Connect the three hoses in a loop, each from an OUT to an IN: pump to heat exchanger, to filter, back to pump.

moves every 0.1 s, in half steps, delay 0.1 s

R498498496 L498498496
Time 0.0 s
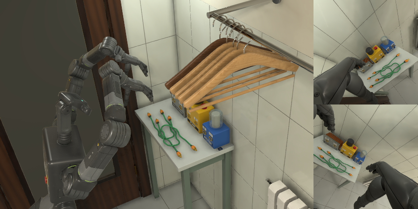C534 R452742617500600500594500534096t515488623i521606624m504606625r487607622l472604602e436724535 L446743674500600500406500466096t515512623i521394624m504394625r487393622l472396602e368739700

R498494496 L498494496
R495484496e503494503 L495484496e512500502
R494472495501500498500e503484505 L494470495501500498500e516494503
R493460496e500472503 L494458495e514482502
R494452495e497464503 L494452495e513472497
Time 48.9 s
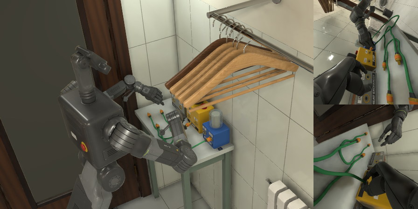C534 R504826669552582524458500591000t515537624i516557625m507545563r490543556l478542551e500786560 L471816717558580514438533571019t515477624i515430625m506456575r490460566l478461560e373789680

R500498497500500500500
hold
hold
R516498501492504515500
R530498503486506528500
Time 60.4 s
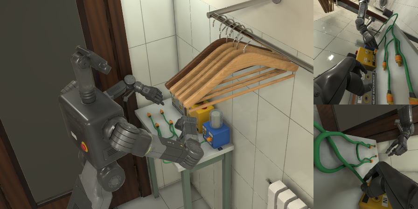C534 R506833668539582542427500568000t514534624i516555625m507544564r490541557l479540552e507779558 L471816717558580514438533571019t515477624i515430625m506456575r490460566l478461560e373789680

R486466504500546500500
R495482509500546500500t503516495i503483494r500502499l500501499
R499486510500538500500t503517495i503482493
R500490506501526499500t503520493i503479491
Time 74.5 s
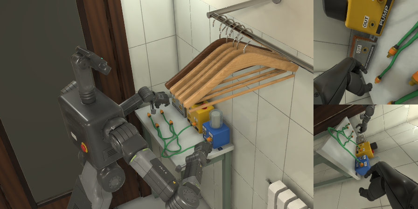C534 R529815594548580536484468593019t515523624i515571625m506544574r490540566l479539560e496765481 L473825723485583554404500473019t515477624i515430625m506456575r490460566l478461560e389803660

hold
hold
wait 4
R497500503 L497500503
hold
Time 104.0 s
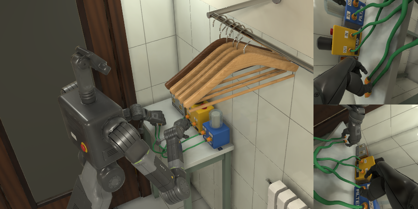C534 R506816643548580536485467593019t515523624i515571625m506544574r490540566l479539560e489799527 L468837694502582557400500504017t515476624i515432625m506457574r490460566l479461560e367803658

L503512500t500497500i500505500
L500512500t500496500i500505500
Li500505500
Lt502496500i501505500
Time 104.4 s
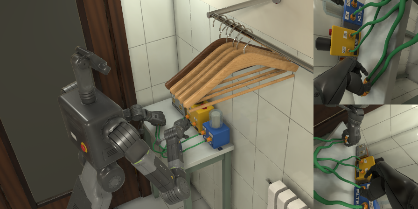C534 R506816643548580536485467593019t515523624i515571625m506544574r490540566l479539560e489799527 L469838694503582557400500505010t513472624i516438626m506457574r490460566l479461560e367803658

Lt502496500i500505500
Lt503496500i501505500
Lt502495500i500505500
Lt503495500i501506500
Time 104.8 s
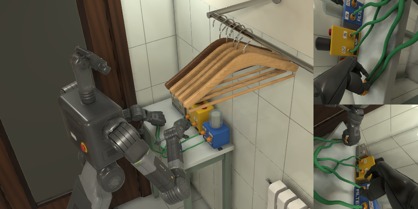C534 R506816643548580536485467593019t515523624i515571625m506544574r490540566l479539560e489799527 L468838694503582557400500505005t512470624i516444626m506457574r490460566l479461560e367803658

Lt503495500i501506499
Lt503494500i500501499
L500506500t504494499i501507498r500500499
Lt504488497i502513496m500500497r500500497l500500498
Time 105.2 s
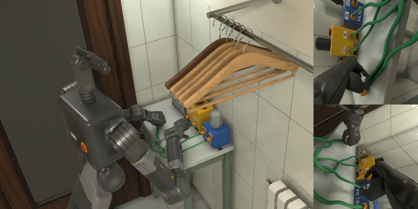C534 R506816643548580536485467593019t515523624i515571625m506544574r490540566l479539560e489799527 L468838694503582558400500505002t512468625i516446626m506457574r490460566l479461560e367803658

Lt505482494i504520493l501500497
Lt505481494i504520492m500500497r500500497
Lt505480494m500500497r500500497l501499497
Lm500500497r500500497
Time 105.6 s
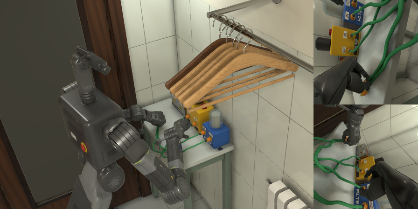C534 R506816643548580536485467593019t515523624i515571625m506544574r490540566l479539560e489799527 L469838694503582558400500505001t512468625i517449625m506456571r490460563l479461557e367803658

Lm500500497r500500497l500500498
Lm500500497r500500497l500500498
hold
Lm500500497r500499497l500499498
L500500500500500500500
Lm500500497l500499498
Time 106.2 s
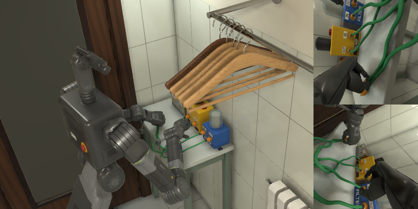C534 R506816643548580536485467593019t515523624i515571625m506544574r490540566l479539560e489799527 L469838694503582558400500505000t512468625i517449625m506456566r491460558l479460553e367803658

Lm500499498r499499499
Lt505483495i503514494l500499499
L500498500t505482495i503516494r499498500
Lt505481494i503517493
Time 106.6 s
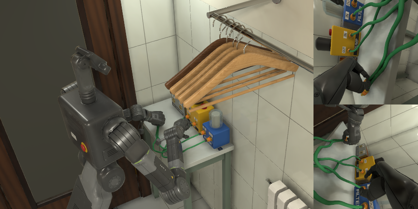C534 R506816643548580536485467593019t515523624i515571625m506544574r490540566l479539560e489799527 L469838694503582558400500505001t512468625i517449625m506456563r490459557l478459551e367803658

Lt504480494i501518492r500499500
hold
Lt505484495i503514494
L500504500t504490497i501507497m500500502r500500501l500501501
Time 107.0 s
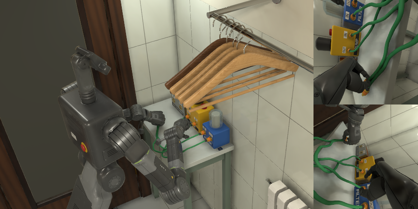C534 R506816643548580536485467593019t515523624i515571625m506544574r490540566l479539560e489799527 L469838694503582558400500505000t511468625i517449626m506455563r490458557l478458551e367803659

L499506499t504502499i499492500m500500506r500500504l501503503
L499508499t503511500i496481500r500502508l501502507
Lt504513500i498480499m500500506
Lt504514501i498484500l500500504
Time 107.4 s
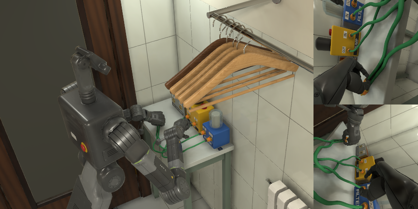C534 R506816643548580536485467593019t515523624i515571625m506544574r490540566l479539560e489799527 L469839694503582558400500505005t512469624i516441626m506456568r490458561l479461554e367803658

Lt505512501i499494500r500500502l500500502
Lt506509501m500500502
Lt506508501r500500501
L494504500t506506501m500500502
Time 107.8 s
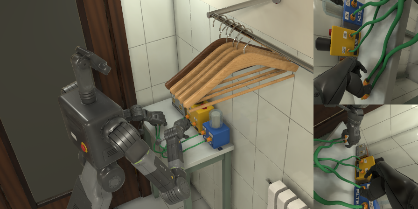C534 R506816643548580536485467593019t515523624i515571625m506544574r490540566l479539560e489799527 L469838694503582558400500505024t512480624i515426626m506456572r490459565l478461559e367803658

Lt507505501
L492504500m500501501
Lt507503501
L492502500t507503501
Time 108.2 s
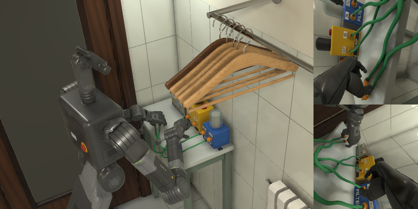C534 R506816643548580536485467593019t515523624i515571625m506544574r490540566l479539560e489799527 L468838694503581558400500505026t513482624i515426626m506456574r490460566l479461559e366803658

L493502499t507503501
L492504500
L493504499t507502500
L493504499
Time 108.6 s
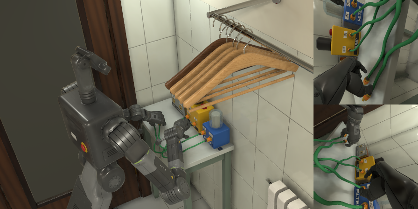C534 R506816643548580536485467593019t515523624i515571625m506544574r490540566l479539560e489799527 L467838694503581558400500505024t515481625i515427626m506457574r490460566l479461559e365803659

hold
L496496499
L496486499t506502501
L497478500
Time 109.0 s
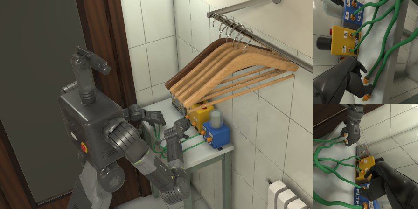C534 R506816643548580536485467593019t515523624i515571625m506544574r490540566l479539560e489799527 L467838694503581558400500505024t516481624i515427626m506457574r490460566l479461559e365803659

L500476500
L500482500t500499500
L500490500t496498500
Lt494497500
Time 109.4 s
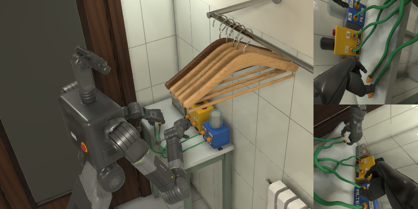C534 R506816643548580536485467593019t515523624i515571625m506544574r490540566l479539560e489799527 L466834694503582558400500505026t521482625i515427626m506457574r490460566l479461559e365802660

hold
hold
hold
L507498501t500496500i500504500
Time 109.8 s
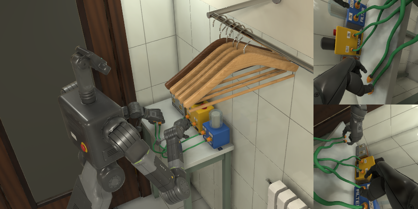C534 R506816643548580536485467593019t515523624i515571625m506544574r490540566l479539560e489799527 L466834694503582558400500505023t515479625i515427626m506457574r490460566l479461559e364802660

L514500502t500493500i500507500
L519502503500498500500t500493499
L514504502t500493499i500507499
L509506502
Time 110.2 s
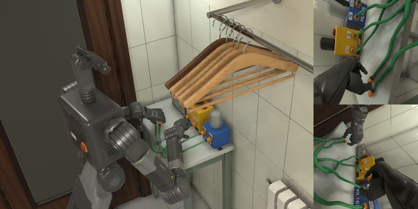C534 R506816643548580536485467593019t515523624i515571625m506544574r490540566l479539560e489799527 L469834695502582558400500504013t515473625i515433626m506457574r490460566l479461559e367802660

L503510500t500492498i501509498m500500498r500500498l500500499
L501516499t500501500i500501500m500500501r500501500l500500501
L501518499t500496499i501505499m500499500r500500499l501500500
L501516499t500503501i500497501m500500502r500500501l501500501
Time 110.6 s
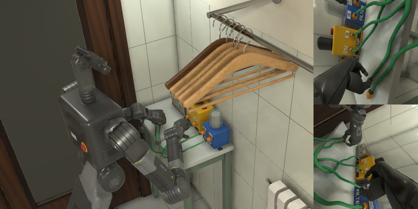C534 R506816643548580536485467593019t515523624i515571625m506544574r490540566l479539560e489799527 L469837695502582558400500504005t515468624i516439625m507457573r490460565l478461559e368803659

L503512500t500497500i500503500m499500500
L504508498t500502501i499497501m500500501
hold
hold
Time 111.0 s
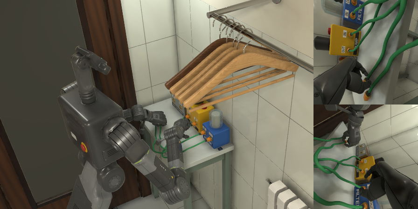C534 R506816643548580536485467593019t515523624i515571625m506544574r490540566l479539560e489799527 L470839695502582558400500504006t515468624i515439625m506457574r490460566l479461560e368803658

hold
Lt500496500i500503500
Lt500494500i501505500
Li501505500
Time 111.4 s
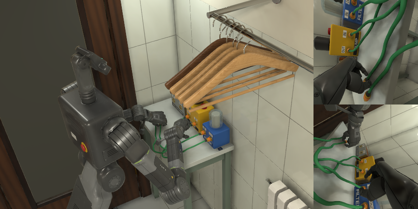C534 R506816643548580536485467593019t515523624i515571625m506544574r490540566l479539560e489799527 L470839695502582558400500504005t515468625i515438626m507456575r490460566l479461560e368803658

Lt500495500i501505500
L500500500t500498499i500502499
Lt501492497i501508497m500500498r500500499l500500499
Lt501486495i502514495m500500497r500500497l500500497
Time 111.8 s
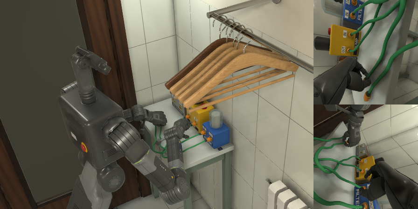C534 R506816643548580536485467593019t515523624i515571625m506544574r490540566l479539560e489799527 L470839695502582558400500504001t515465625i516441626m507456575r490460566l479461560e368803658

Lt502483494i503516494
Lm500500497r500500497
Li503516494m500500497r500500497l501499497
Lm500500497
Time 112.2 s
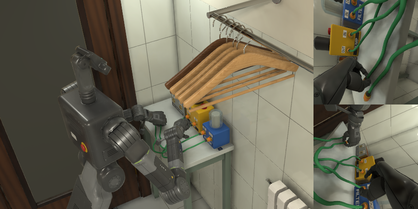C534 R506816643548580536485467593019t515523624i515571625m506544574r490540566l479539560e489799527 L470839695502582558400500504000t515464624i516443625m507456571r490460562l479461557e368803658

Lm500500497r500500497
Lm500500497r500499497l500500498
hold
L500492500500504500500m500500497r500499497l500500498
L499478504500508500500
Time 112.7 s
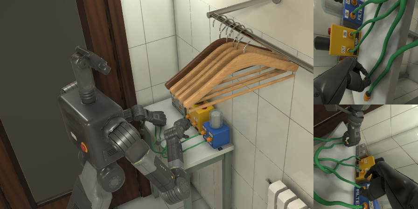C534 R506816643548580536485467593019t515523624i515571625m506544574r490540566l479539560e489799527 L470839695502582558400500504000t516464624i517443625m507456567r490459558l479460553e368803658

L499458513500518500500i502515494m500500497r499499498l500499498
L500444524500528503500t500489496i501511496m500499498
L500450535502538507500t500493498i500507498r500498499l500499499
L500466545506544511500t500491497i501508497l500499500
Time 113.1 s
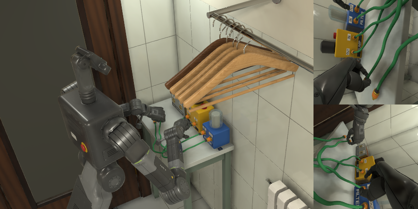C534 R506816643548580536485467593019t515523624i515571625m506544574r490540566l479539560e489799527 L470831698510582557402499518000t515464624i516443625m507455564r490458556l478459551e366799666

L499484552508546512500t501489497i502510497r500499500
L499490558508546512500t501488496i502512496
L499492558506546514500t501486495i502514495m500500499
L499492558508546515500t500485495i502516494
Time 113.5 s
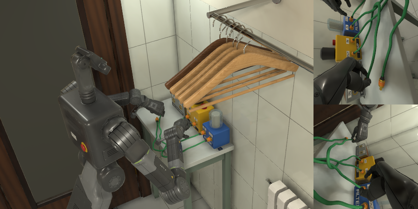C534 R506816643548580536485467593019t515523624i515571625m506544574r490540566l479539560e489799527 L470828708520580556412489546000t516463624i516442626m507455563r490457556l478458551e364786682

L500492559509546514500
L500492559508546512500
L503492559508546512500i503517494
L509494562511546512500
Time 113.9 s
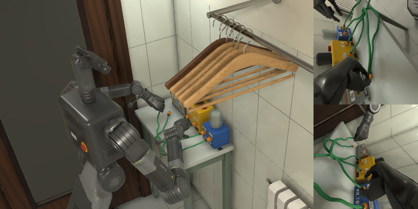C534 R506816643548580536485467593019t515523624i515571625m506544574r490540566l479539560e489799527 L471827719529579553432479570000t516463624i516441626m507455562r490457556l478458551e368776690

L514496556510544509500
L517496547510538507500
L515496535509528505500t500487496i503515495
L511496523507518504500t500486495i503517494
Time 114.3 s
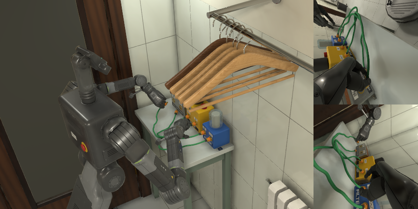C534 R506816643548580536485467593019t515523624i515571625m506544574r490540566l479539560e489799527 L474827729539578549454470584000t517462624i516441626m507455562r490457556l478458551e377773694

L506496514504510501500t500485494i503518493
hold
hold
hold
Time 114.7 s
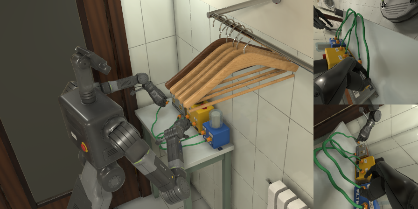C534 R506816643548580536485467593019t515523624i515571625m506544574r490540566l479539560e489799527 L475827732541577548459468586000t518462624i516441626m507455562r490457556l478458551e382772694

hold
hold
hold
hold
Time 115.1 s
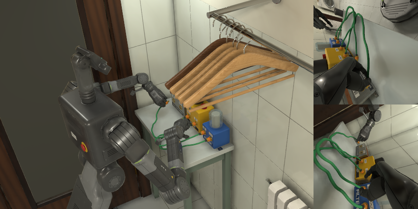C534 R506816643548580536485467593019t515523624i515571625m506544574r490540566l479539560e489799527 L475827732541577548459468586000t518462624i516441626m507455562r490457556l478458551e381772694

L508498500501514499500
L516498501503526494500
L520496502503530494500
L518496500503524494500
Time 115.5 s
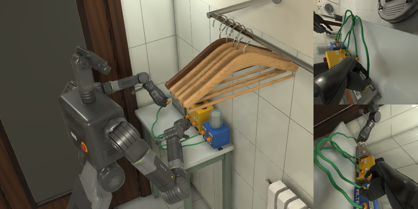C534 R506816643548580536485467593019t515523624i515571625m506544574r490540566l479539560e489799527 L477827732548576544468468589000t518462624i516441626m507455562r490457556l478458551e384772694

L511494499503516497500
L504498498
hold
hold
